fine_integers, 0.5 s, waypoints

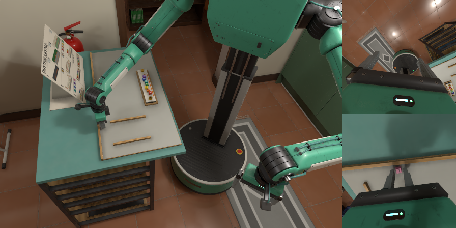R 525 -494 35, 0 0 -100, -68 -74 0, 24. L 629 246 303, 0 1 -100, 0 -100 -1, 110. Base. Camera 1039 115 1063, -57 -26 -78, -48 87 6
52456,-49430,3545,-29274,11379,21,2433,62943,24550,30314,-31365,27,35,11000,0,0,0

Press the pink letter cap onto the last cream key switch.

52562,-49438,2323,-29314,11226,81,1833,62977,24550,30298,-31373,25,43,11000,1,0,1
